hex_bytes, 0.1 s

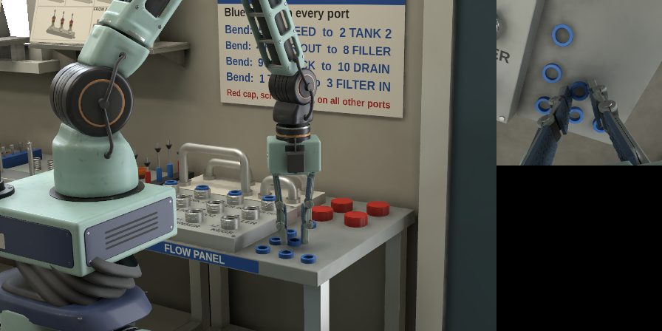R 75 494 1493, 0 100 0, 100 0 4, 26. Base. Camera 527, -1 24 97, 100 2 0

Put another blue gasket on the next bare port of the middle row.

884779767800800800FFF800800800
